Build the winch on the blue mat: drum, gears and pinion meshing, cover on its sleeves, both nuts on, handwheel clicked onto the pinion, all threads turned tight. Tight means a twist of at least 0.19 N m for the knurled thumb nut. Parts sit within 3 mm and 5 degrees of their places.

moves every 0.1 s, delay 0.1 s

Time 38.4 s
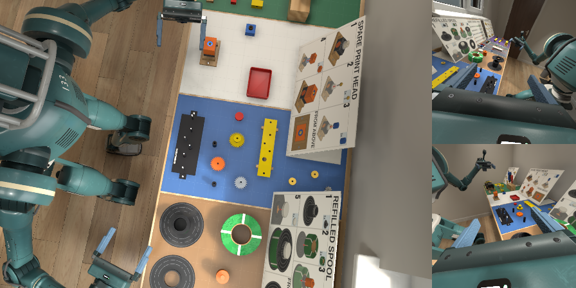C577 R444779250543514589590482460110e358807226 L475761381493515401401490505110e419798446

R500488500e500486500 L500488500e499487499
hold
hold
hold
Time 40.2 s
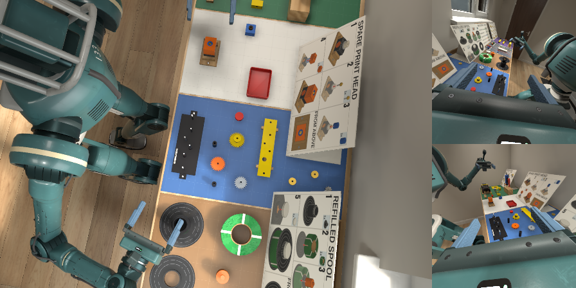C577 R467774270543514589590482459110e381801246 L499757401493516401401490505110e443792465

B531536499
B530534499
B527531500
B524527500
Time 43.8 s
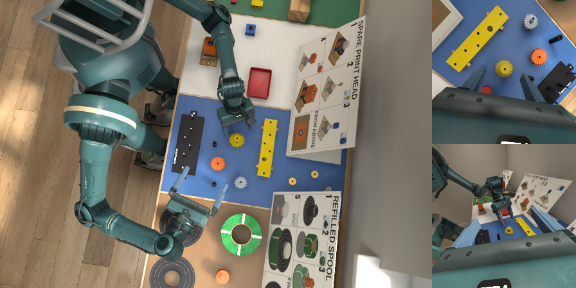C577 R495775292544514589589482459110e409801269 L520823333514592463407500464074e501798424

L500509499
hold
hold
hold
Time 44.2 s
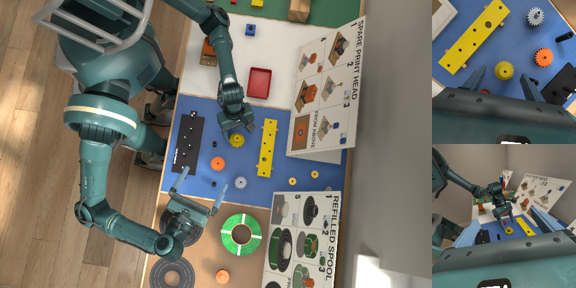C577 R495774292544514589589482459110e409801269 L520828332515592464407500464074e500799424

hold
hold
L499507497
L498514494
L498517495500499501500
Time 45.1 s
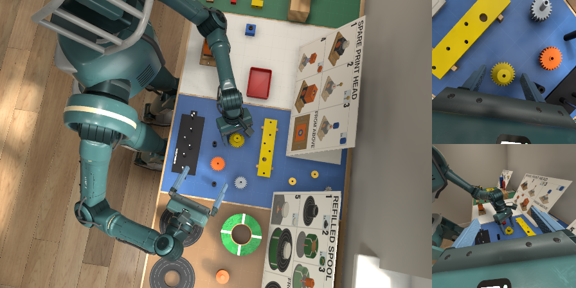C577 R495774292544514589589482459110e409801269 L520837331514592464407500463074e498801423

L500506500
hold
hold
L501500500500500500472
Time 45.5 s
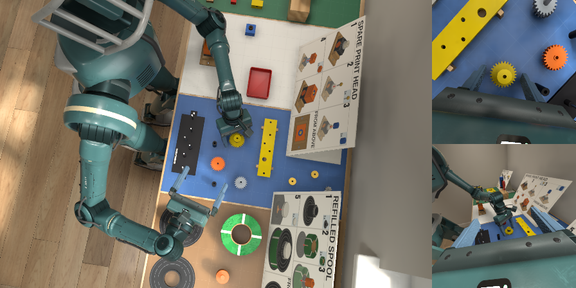C577 R495774292544514589589482459110e409801269 L520839331514592464407500463074e497802424

hold
hold
hold
hold
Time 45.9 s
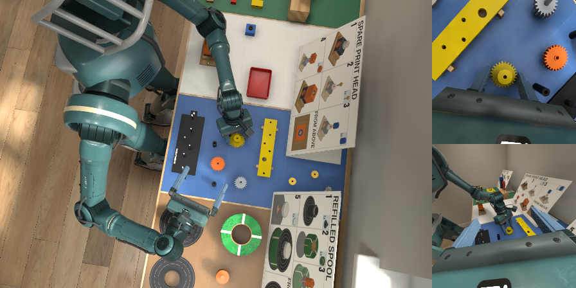C577 R495774292544514589589482459110e409801269 L520839331514592464407500463055e497802424

hold
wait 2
L499488500
L499475500
L499461500
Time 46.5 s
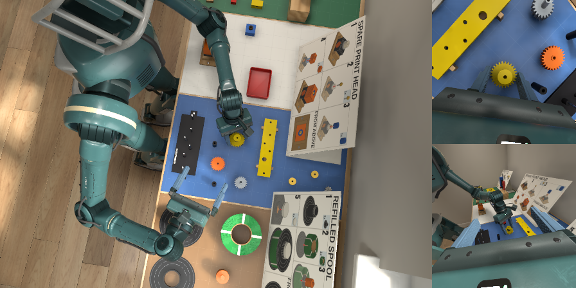C577 R495774292544514589589482459110e409801269 L520836331514592464407500463054e498801424

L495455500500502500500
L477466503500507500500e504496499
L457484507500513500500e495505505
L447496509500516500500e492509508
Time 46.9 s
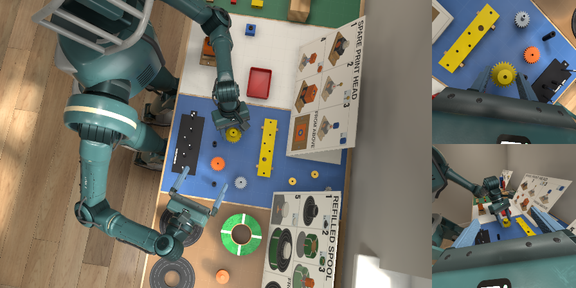C577 R495775292544514589589482459110e409801269 L513821332512592462405500470054e501797422

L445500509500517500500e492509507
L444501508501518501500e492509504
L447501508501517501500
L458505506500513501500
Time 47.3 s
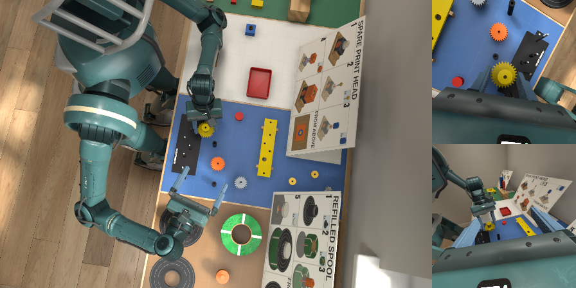C577 R495774292544514589589482459110e409801269 L490820336502592461400500495054e498801425

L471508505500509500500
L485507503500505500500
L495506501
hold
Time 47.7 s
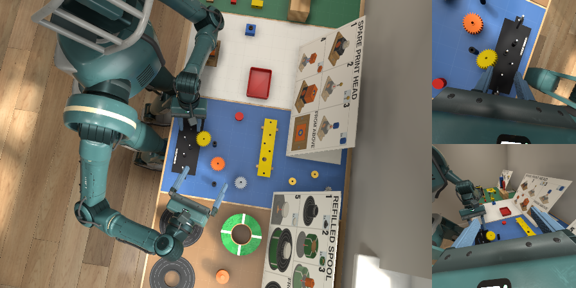C577 R495774292544514589589482459110e409801269 L479823338498592461400500506046e496803426

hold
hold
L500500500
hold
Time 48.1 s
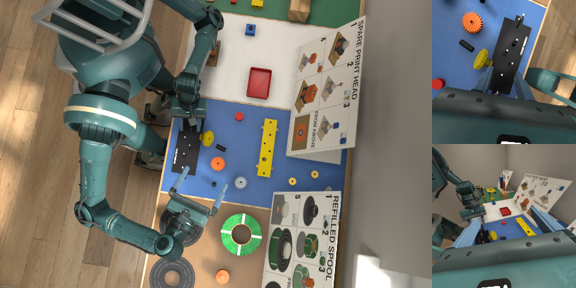C577 R495774292544514589589482459110e409801269 L479823338498592461400500506046e496803427

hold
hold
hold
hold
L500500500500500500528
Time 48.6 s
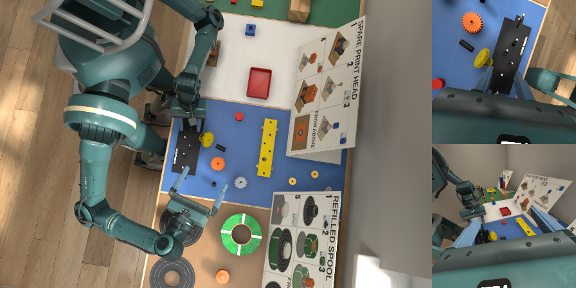C577 R495774292544514589589482459110e409801269 L479823338498592461400500506046e495804427

hold
hold
hold
hold
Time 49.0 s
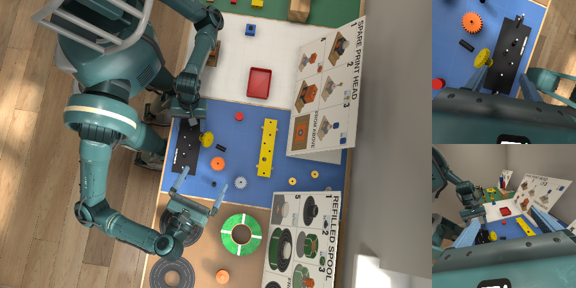C577 R495774292544514589589482459110e409801269 L479823338498592461400500506073e495804427

hold
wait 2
L501500500501503498496
L502499499502507496500
L503499499503511494500
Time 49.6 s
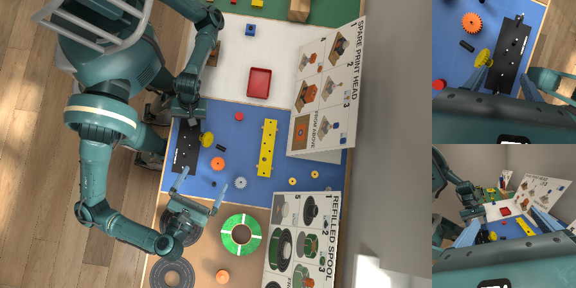C577 R495774293544514589589482459110e409801269 L479823338498592462400502509070e496803427

L503499499504513493500
L504498499505514492500
L504498498505515491500
L505498498505515491500
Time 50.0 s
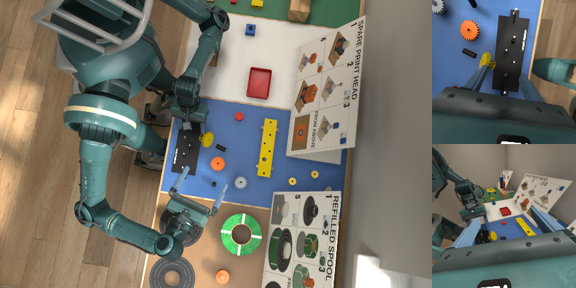C577 R495774292544514589589482459110e409801269 L481823337502595468405512529070e500799423

L504499499505515492500
L504498498505515492500
L504498498505515491500
L505498498505515491500
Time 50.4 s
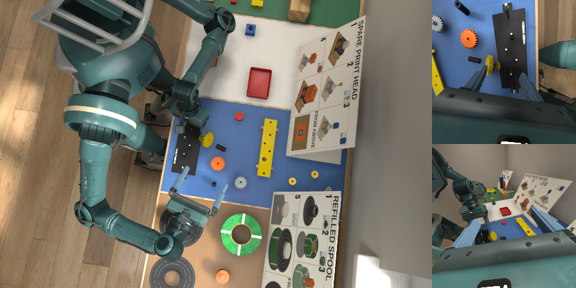C577 R495774293544514589589482459110e409801269 L483822337508596474416521550070e505793419

L505498499505515492500
L505498499505515492500
L504498498505515491500e505489491
L504498497505515491500e504490491
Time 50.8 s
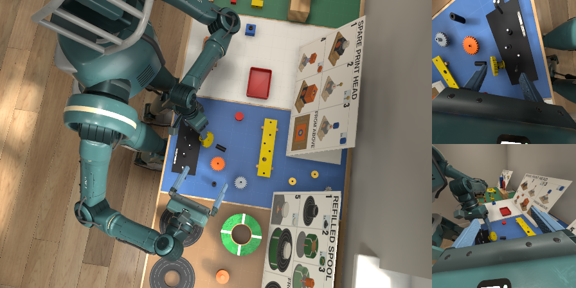C577 R495774293544514589589482459110e409801269 L485822336515596478433526569070e508787415

L505498498505515491500
L505498498505515492500
L505498498505515492500
L505497498505515492500
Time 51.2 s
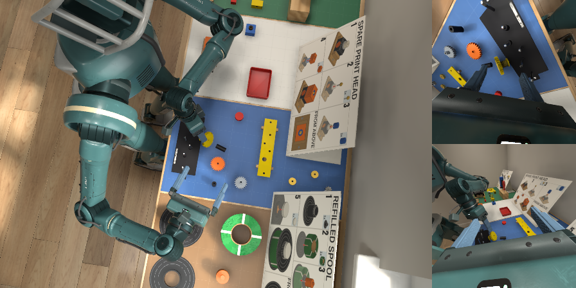C577 R495774292544514589589482459110e409801269 L487821335523596481454528584070e510782411

L504497497505515491500
L504498497504515491500
L505498497505515492500
L505498498505515492500
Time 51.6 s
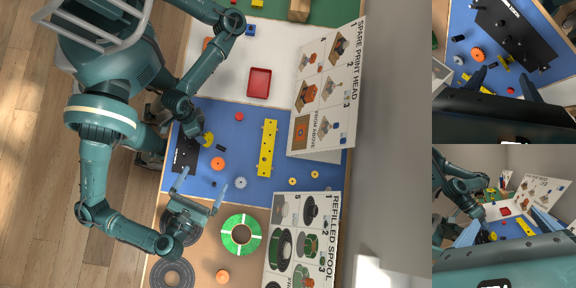C577 R495774292544514589589482459110e409801269 L489820334531593482478526594070e512776408

L505498497505515491500
L505498497505515491500
L505498497505515492500
L504499497504515492500e502491497
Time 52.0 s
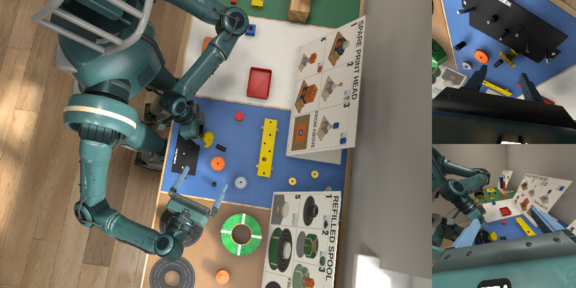C577 R495774292544514589589482459110e409801269 L491819333539590481503520598070e513770405

L504499497504515491500e501492496
L504499497505515491500
L505499496505515491500
L504501497505515492500
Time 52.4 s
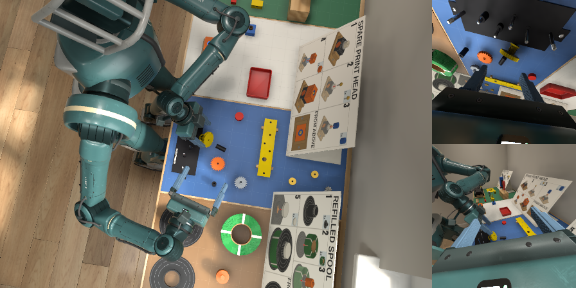C577 R495774292544514589589482459110e409801269 L493819331546586477527511596070e514765403

L504502497505514492500
L503504497504511493500
L502506498502508495500
L501506499501504498500
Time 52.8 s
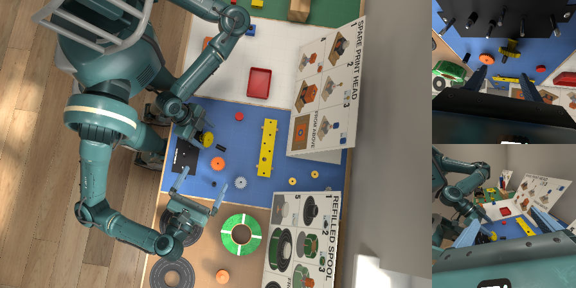C577 R495774292544514589589482459110e409801269 L494820330551582474545501589070e515761401

L501504500
hold
L500501500500500500500
L500501500
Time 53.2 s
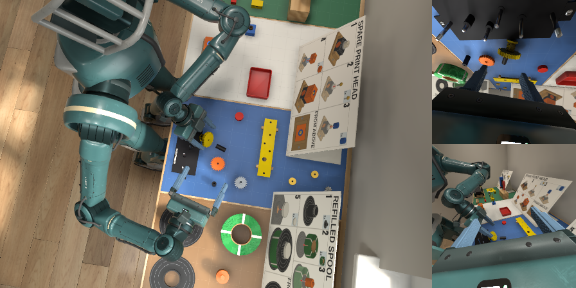C577 R495774292544514589589482459110e409801269 L495822330551582473547500588070e515761401

hold
hold
L499507502500499500500
L499514504500498500500
L499516504500498500500
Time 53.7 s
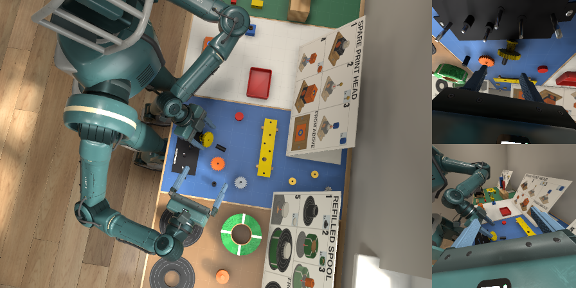C577 R495774292544514589589482459110e409801269 L495823330551582473547500588070e514761401

L499516502
L499516500
L500515500
L500514500
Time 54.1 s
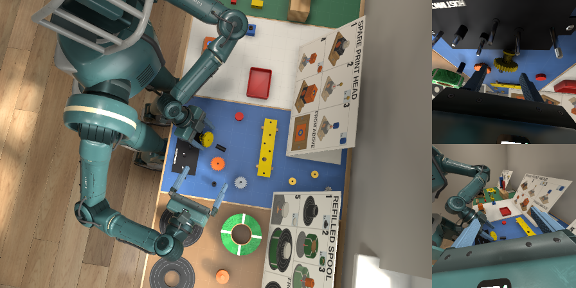C577 R495774292544514589589482459110e409801269 L494830331551582474545500589070e513765401

L500513501
L500509500
L500504500
L499502500
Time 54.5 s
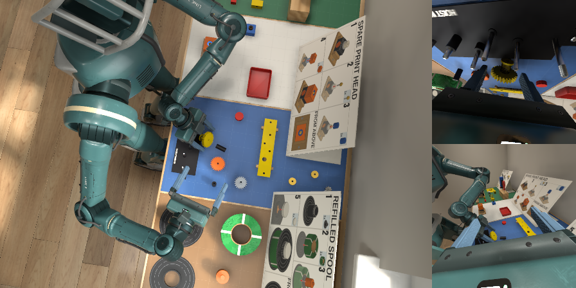C577 R495774292544514589589482459110e409801269 L494835331551582474545500589070e512767401

hold
L500500500
L500500500500500500477e500503502
hold
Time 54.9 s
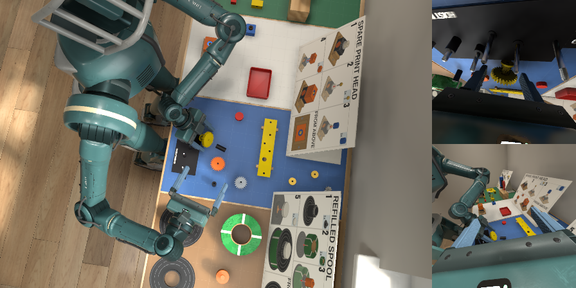C577 R495774292544514589589482459110e409801269 L494836331551582474545500589070e512768401

hold
hold
hold
hold
L500489500500500500492
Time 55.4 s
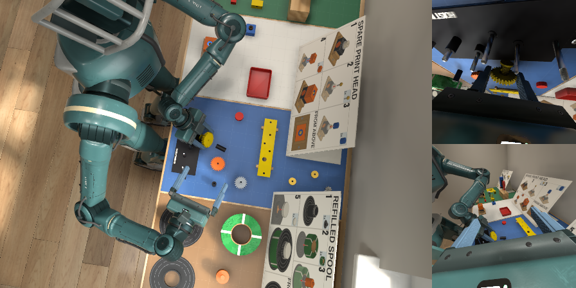C577 R495774292544514589589482459110e409801269 L494836331551582474545500589054e512768401

L500478500
L501471500
L501471500500498502500
L503477501499495506500
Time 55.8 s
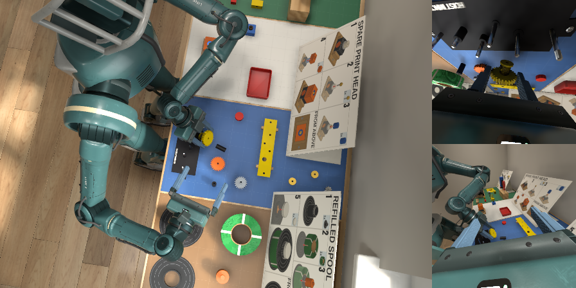C577 R495774292544514589589482459110e409801269 L494828332551582474545500589054e514764401

L505486502498492510500
L506494502497491512500
L506499502497490513500
L506501502497489513500
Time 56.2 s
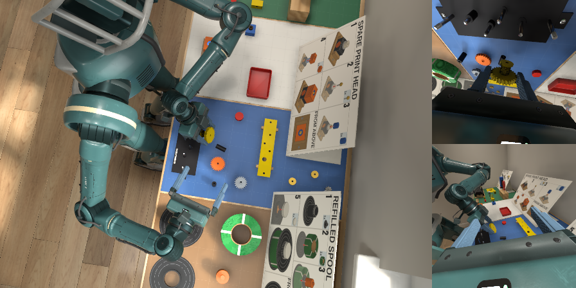C577 R495774292544514589589482459110e409801269 L496821332543587477535508593054e516763406

L506501502497489514500e502512516
L506501502496490514500
L506501502496490513500
L506501502497490513500
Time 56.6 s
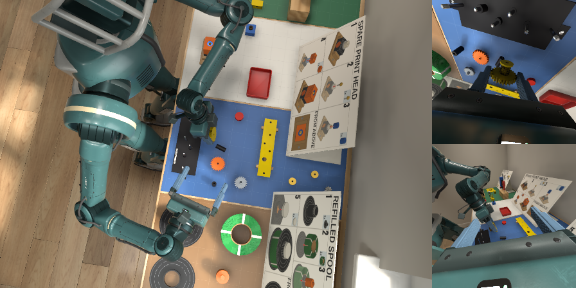C577 R495775292544514589589482459110e409801269 L498821333528594478518518597054e517767413

L506501502497490513500
L506500502497490514500
L505500501497489514500
L506500501497489513500
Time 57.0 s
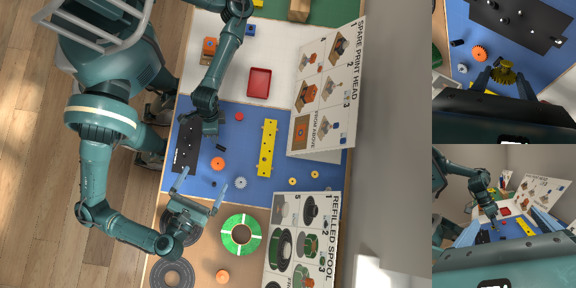C577 R495774292544514589589482459110e409801269 L501822334512597477499524597054e517770418

L506500501497490513500
L506500502496490514500
L506500501496490514500
L506499501497490513500
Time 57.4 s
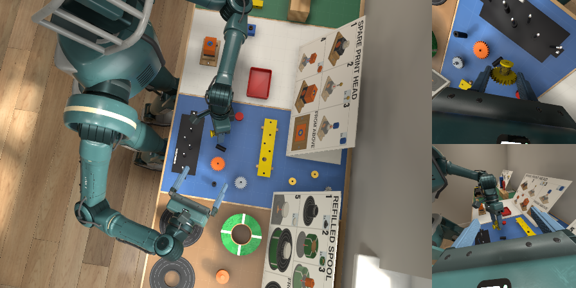C577 R495774292544514589589482459110e409801269 L503822334496596473478525594054e517774424

L506499501497490513500
L506499501497489514500
L506500501497489514500
L506499501497490513500
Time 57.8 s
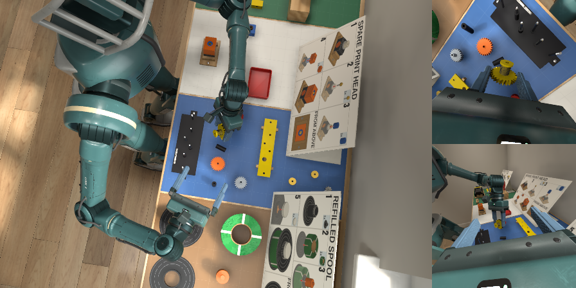C577 R495774292544514589589482459110e409801269 L506821334481593467459523588054e515778428

L506499500497490513500
L507499500497490513500
L507499501497489514500
L507499501496489514500
